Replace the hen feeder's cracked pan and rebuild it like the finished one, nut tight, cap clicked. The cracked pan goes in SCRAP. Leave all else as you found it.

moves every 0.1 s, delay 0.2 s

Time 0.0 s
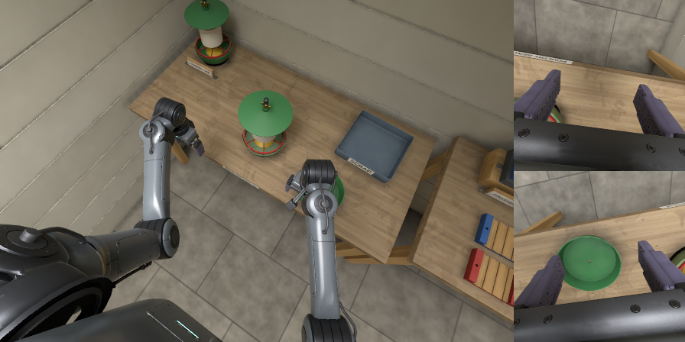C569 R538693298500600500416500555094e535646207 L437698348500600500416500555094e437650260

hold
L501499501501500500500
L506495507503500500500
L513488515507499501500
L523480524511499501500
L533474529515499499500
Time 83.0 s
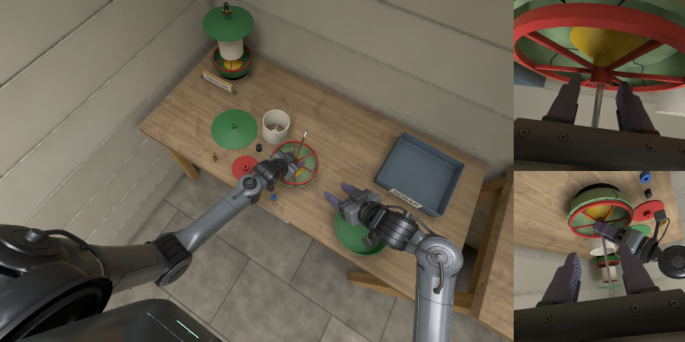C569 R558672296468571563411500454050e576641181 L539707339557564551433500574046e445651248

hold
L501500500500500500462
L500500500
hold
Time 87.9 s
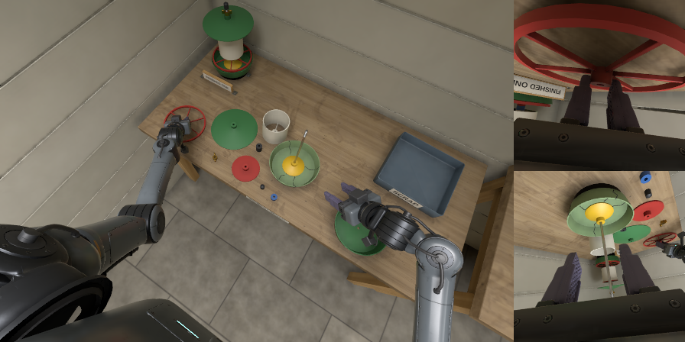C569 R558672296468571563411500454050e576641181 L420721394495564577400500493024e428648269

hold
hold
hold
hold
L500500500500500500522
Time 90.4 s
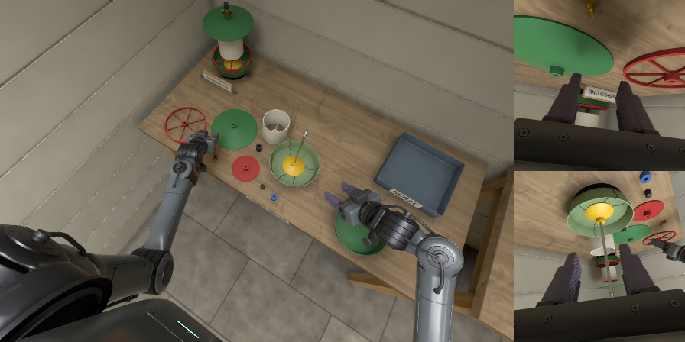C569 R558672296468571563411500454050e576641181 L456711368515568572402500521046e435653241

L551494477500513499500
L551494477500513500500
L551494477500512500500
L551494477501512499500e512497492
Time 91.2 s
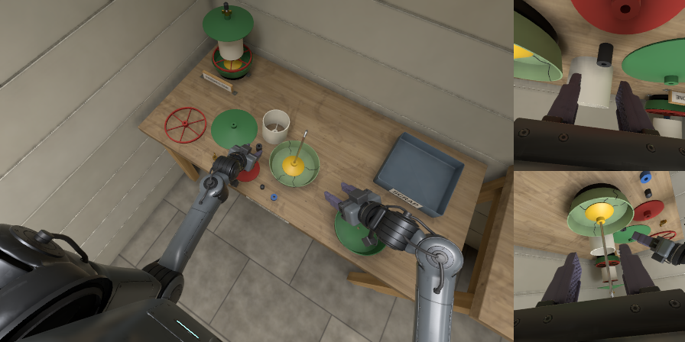C569 R558672296468571563411500454050e576641181 L501706347541567562416500555046e441652232

L549497477501512498500
L542498481501510498500
L531499485501507499500
L520499491501505500500
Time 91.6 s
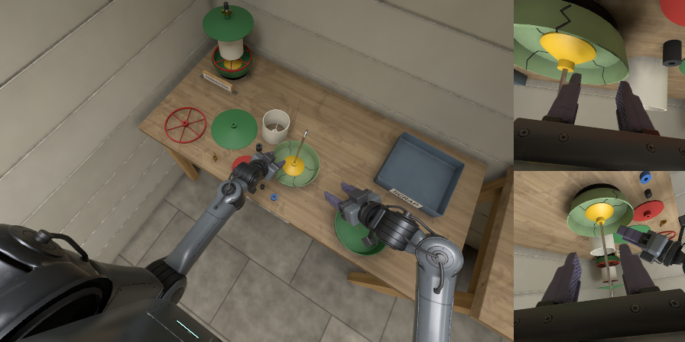C569 R558672296468571563411500454050e576641181 L522704337552566554428500569046e443651233

L509500496
hold
hold
L499500500
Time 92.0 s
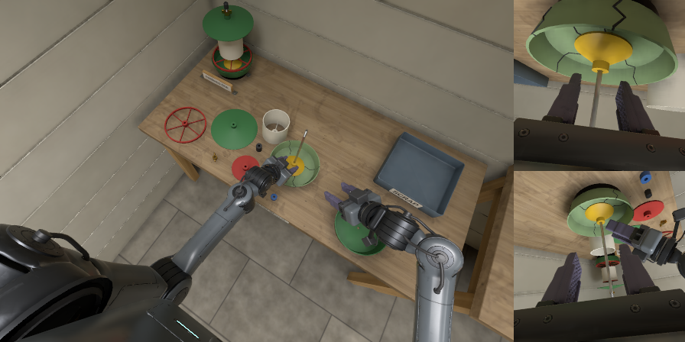C569 R558672296468571563411500454050e576641181 L532704332557565551433500574046e446651234

hold
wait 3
L505507505
L511513510
L513513512
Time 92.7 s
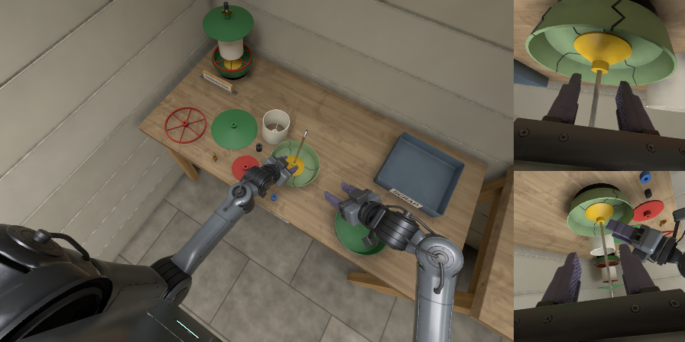C569 R558672296468571563411500454050e576641181 L532704332557565551433500574046e446651234

L511511510
L509510508
L507508506
L504504504
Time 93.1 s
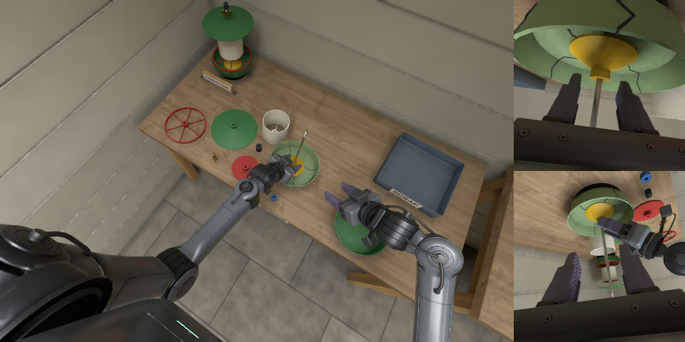C569 R558672296468571563411500454050e576641181 L537709337557565551433500574046e450651241

hold
L500501499
hold
hold
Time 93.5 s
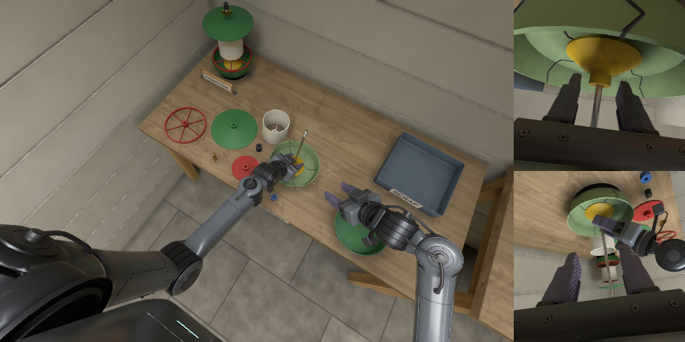C569 R558672296468571563411500454050e576641181 L539711339557565551433500574046e452650244

hold
hold
L501500500
hold
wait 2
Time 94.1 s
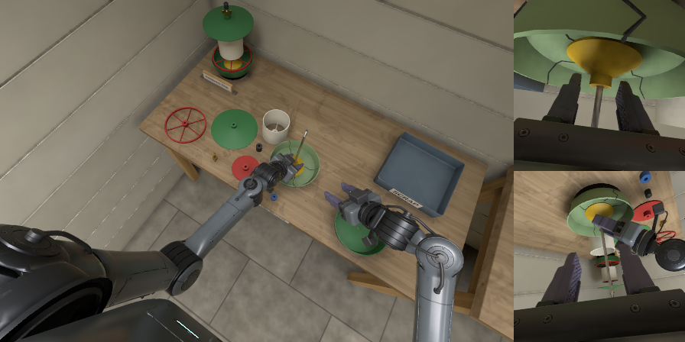C569 R558672296468571563411500454050e576641181 L539712338557565551433500574046e452650244

R500500500500500500478 L500500500500500499460
L500500500500500499460
L500500500500500500460
L500500500
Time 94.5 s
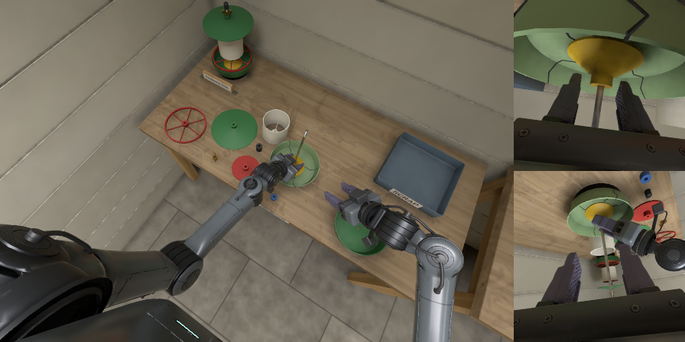C569 R558672296468571563411500454050e576641181 L539712339557564551433501574046e452650244

L500500500500500500460
L500500500500500500473
hold
Le490502508
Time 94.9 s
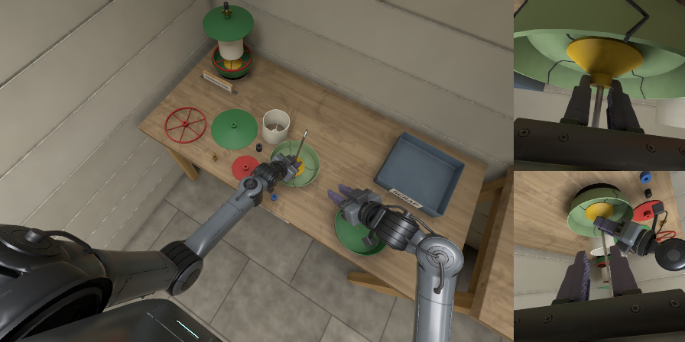C569 R558672296468571563411500454028e576641181 L539712339557564551433500574024e452650244

Le479503517
Le475503522
Le476501524
Le478499525
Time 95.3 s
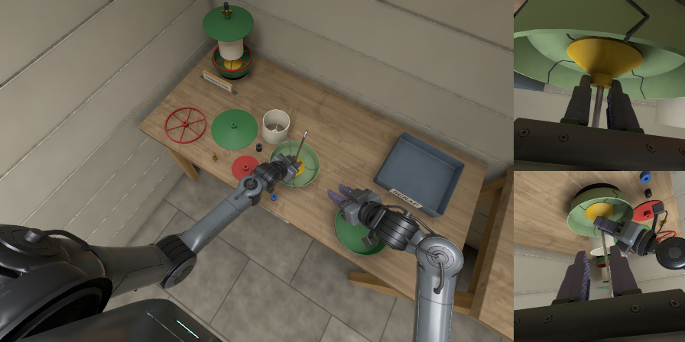C569 R558672296468571563411500454028e576641181 L539712338557564551433500574024e448651247

Le479497527
Le481496528
Le483494528
Le485492528
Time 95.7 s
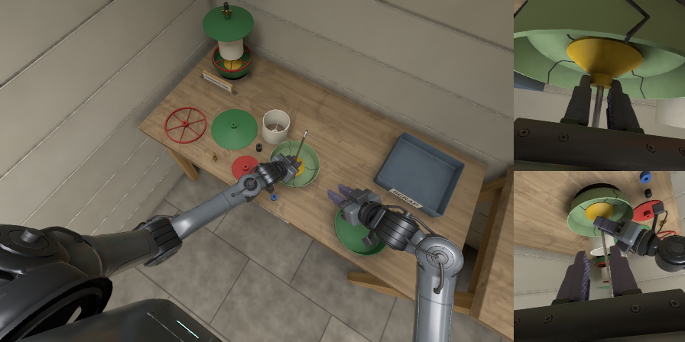C569 R558672296468571563411500454028e576641181 L539712338557564551433500574024e438651258

Le488491528
Le489489528
Le491488529
Le494487528
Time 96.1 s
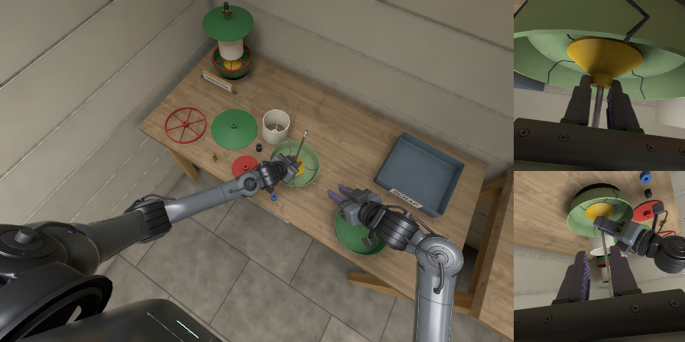C569 R558672296468571563411500454028e576641181 L539712338557564551433500574024e431647271

L500499500e496486527
Le498484526
R500502503499502501500 L500496501e498485524
R501509511497506502500 L500483501e493489517
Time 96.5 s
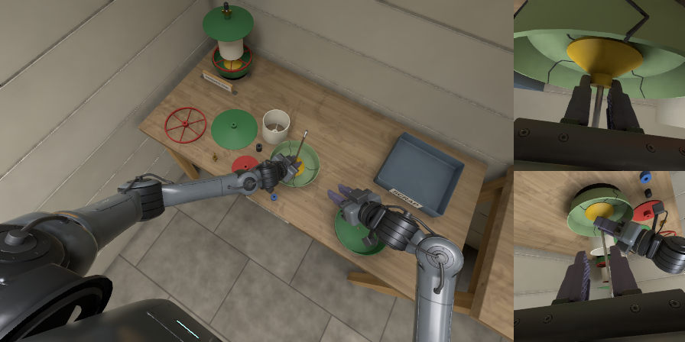C569 R558672296468571563411500454028e576641181 L539712338557564551433500574024e428642283

R502516520496509504500 L500469500e488492511
R503521526495512505500 L500458500e485492510
R504523529494514505500 L501453501e485491510
R504524530494515506500 L501450501e487491509
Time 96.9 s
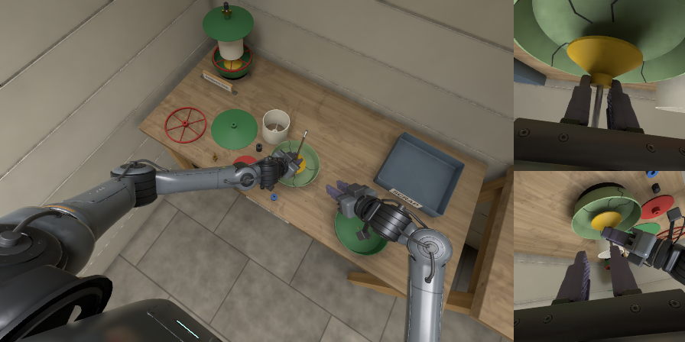C569 R559677302471572562407494464028e574642185 L539702338557565551433500574024e425636291

R505524530495515506500 L500450501e490491508
R505524529495515505500 L500451500e492492508
R504524530495516505500 L500451500
R504524530495516505500 L501450501
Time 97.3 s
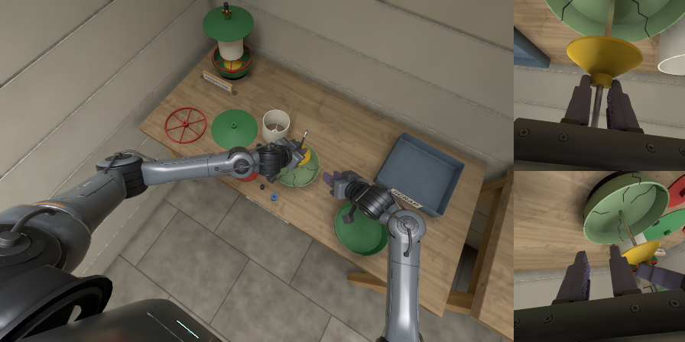C569 R561687315478576562402483486028e568642196 L539681338557565551433500574023e419633295

R504522528496515505500 L501450500
R504517523497512504500 L501450500
R503513516498509503500 L501451500e515502501
R502507508 L501451500
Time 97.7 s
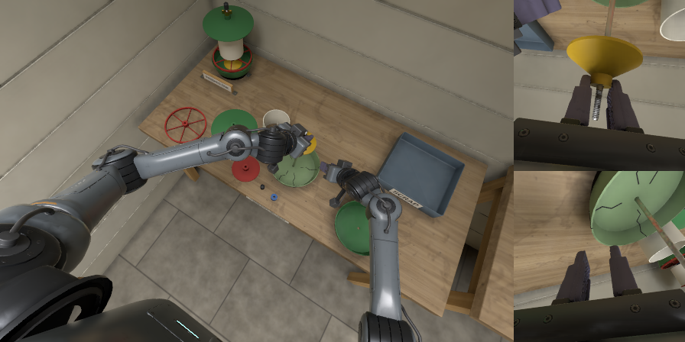C569 R563697328485578560404475509028e563640208 L539659338557564551433500574023e419631297

L497454498
L487466494e519507493
L475483489e500506493
L462505486e472507488
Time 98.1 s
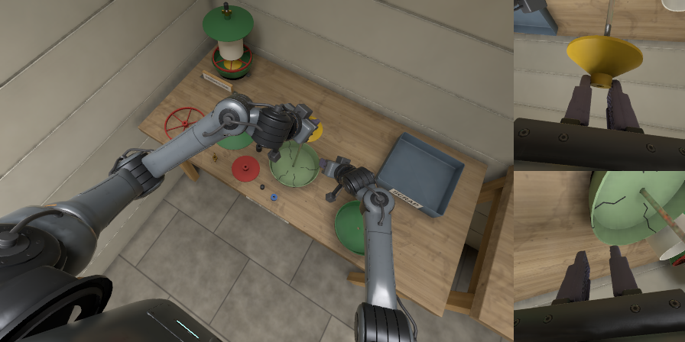C569 R563700331487579560405473515028e561639212 L537638338557564551433501574023e428633295

L455521486e446506483
L451526489e432498482
L450524495
L450522502
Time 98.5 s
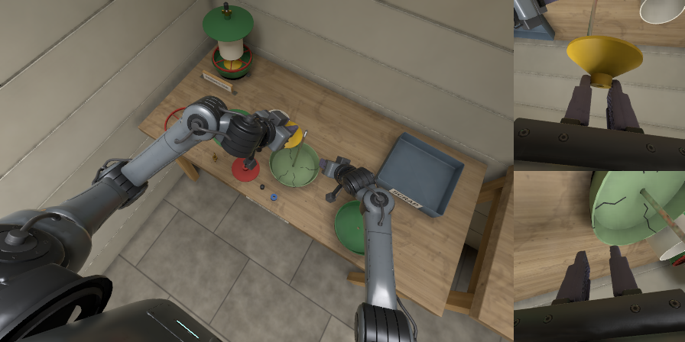C569 R563700331487579560405473515028e561639212 L520641333557564551433500574023e417636290

L450520506
L451518508
L456516509501500500500
L465513508
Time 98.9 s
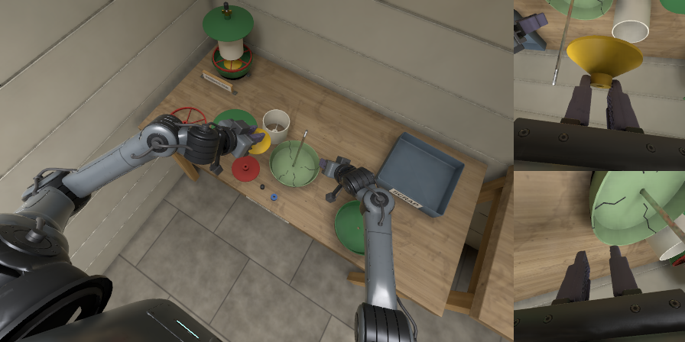C569 R563700331487579560405473515028e561639212 L498650334557565551433500574023e388629282

L476509506
L489505503
hold
hold
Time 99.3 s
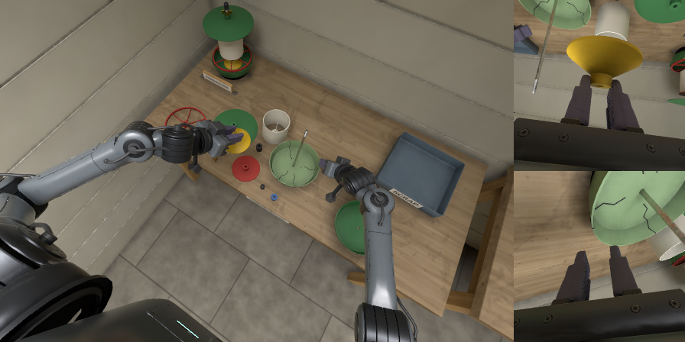C569 R563700331487579560405473515028e561639212 L485655337557564551433500574023e372619275

hold
R498509502
R497519505
R496522506
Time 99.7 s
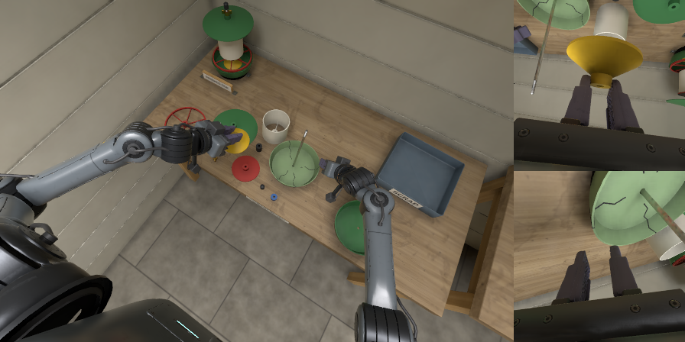C569 R563700331487579560405473515028e561639212 L485655337557564551433500574023e372619275

R497521505
R497519505
R497517505
R497514505
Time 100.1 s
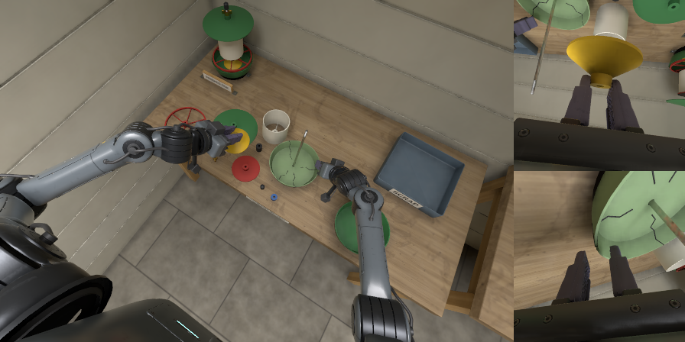C569 R562710333487579560405473515028e559637217 L485655337557564551433500574023e372619275

R497512504
R499507502
R499502501
hold
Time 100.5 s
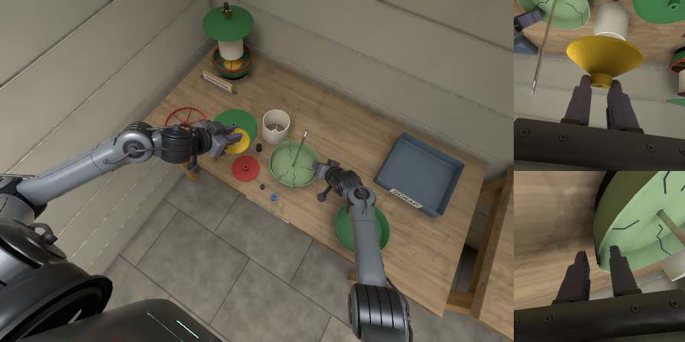C569 R561716335487579560405473515028e557633222 L485655337557564551433500574023e372619275

hold
R500500500500500500472
hold
hold
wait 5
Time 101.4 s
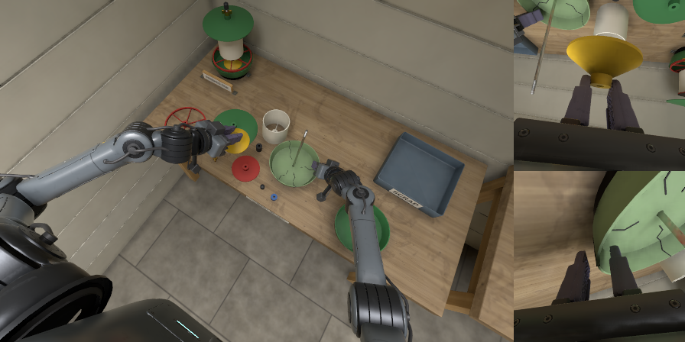C569 R560716335487579560405473515024e557633223 L485655337557564551433500574023e372619275

hold
hold
R500497500
R500485500
R500471500
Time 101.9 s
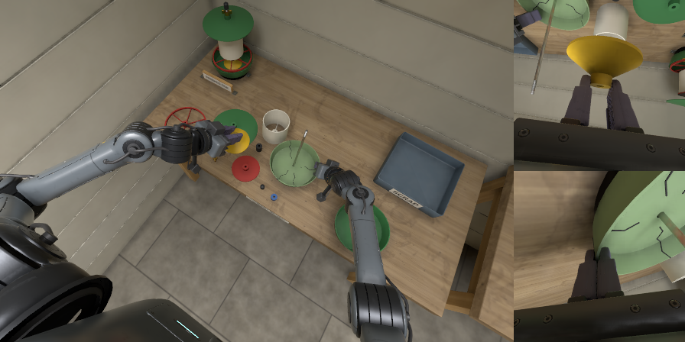C569 R560716335487579560405473515006e557633223 L485655337557564551433500574023e372619275

R500459500
R500453500
R500450501
R501449501
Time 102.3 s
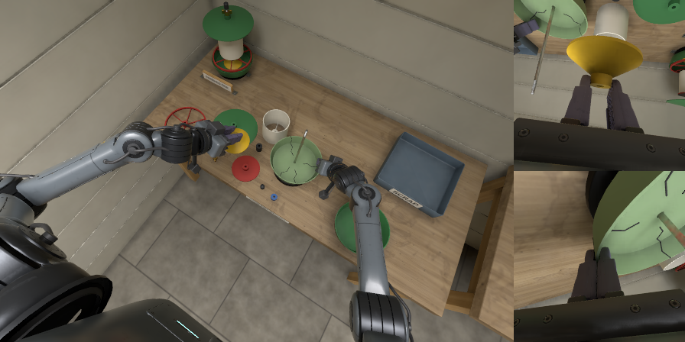C569 R560705335488579560405474515006e558636218 L485655337557564551433500574023e372619275

R501449501
R500449501
R500449501
R500449501
